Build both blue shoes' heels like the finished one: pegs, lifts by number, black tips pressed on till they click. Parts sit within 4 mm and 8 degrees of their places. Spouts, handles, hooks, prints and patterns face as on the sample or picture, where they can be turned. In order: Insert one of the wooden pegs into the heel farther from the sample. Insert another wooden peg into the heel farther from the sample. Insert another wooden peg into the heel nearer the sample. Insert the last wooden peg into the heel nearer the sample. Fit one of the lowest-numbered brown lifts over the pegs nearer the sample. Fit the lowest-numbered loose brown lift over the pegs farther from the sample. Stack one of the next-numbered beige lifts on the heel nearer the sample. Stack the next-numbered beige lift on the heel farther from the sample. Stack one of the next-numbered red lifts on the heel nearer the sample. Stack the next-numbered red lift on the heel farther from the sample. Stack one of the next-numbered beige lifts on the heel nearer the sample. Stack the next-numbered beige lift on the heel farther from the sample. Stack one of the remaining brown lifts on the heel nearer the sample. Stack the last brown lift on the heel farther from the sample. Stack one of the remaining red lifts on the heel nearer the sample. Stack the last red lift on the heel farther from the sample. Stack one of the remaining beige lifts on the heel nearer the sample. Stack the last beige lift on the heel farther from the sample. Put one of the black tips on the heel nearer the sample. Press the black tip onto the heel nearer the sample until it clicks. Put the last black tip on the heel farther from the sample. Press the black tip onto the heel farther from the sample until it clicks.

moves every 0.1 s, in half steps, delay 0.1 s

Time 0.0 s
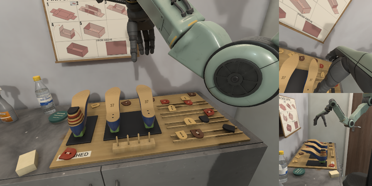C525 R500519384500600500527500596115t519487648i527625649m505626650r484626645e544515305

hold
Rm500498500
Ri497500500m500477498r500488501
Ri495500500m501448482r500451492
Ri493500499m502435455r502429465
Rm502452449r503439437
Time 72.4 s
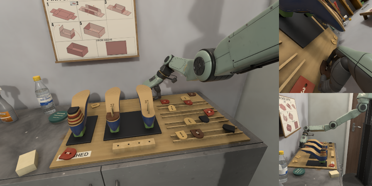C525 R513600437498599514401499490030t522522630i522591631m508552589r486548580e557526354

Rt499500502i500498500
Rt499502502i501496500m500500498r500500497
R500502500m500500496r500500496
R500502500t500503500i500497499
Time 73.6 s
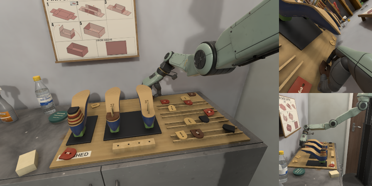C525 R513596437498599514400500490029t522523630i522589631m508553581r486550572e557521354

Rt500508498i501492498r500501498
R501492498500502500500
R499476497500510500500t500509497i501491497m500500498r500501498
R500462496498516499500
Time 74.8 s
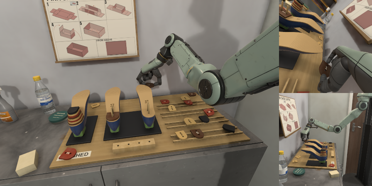C525 R513571431504599514404500529030t522523630i522589631m508554576r486551567e557538339

R493444453500534500500
R492450441500536500500
R491456428498538499500
R491460419498540499500
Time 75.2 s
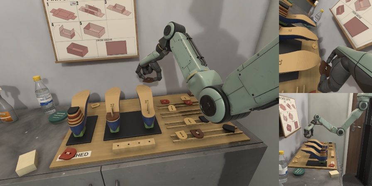C525 R512559418507599512415499553030t522523630i522589631m508554576r486551567e556545330

R490468407498544499500
R489476396498550499500
R487482384499554497500
R486492377497556497500
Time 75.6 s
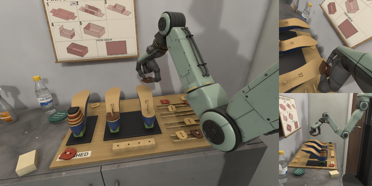C525 R510553400510599510436499577030t522523630i522589631m508554576r486551567e552553316

R485510383496554498500
R488528397498548499500
R492544426499540497500
R496552456497532497500
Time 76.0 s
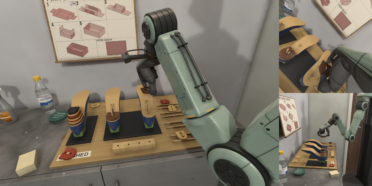C525 R507554375512599505471499596030t522523630i522589631m508554576r486551567e550560298

R497548479496520498500
R499534493498510499500
R501518498
hold
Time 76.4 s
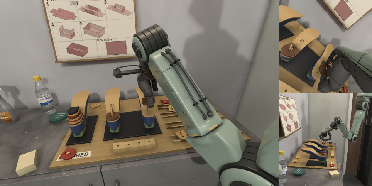C525 R507564368514599502489500599030t522523630i522589631m508554576r486551567e552562290

hold
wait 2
R499500502499498502500
R501502503498490508500
R504504502499486511500
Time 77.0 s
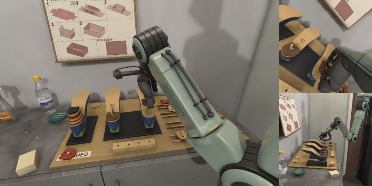C525 R507564368513599502488500599030t522523630i522589631m508554576r486551567e552562290

R504508500
R502510501
R498512499
R498512499
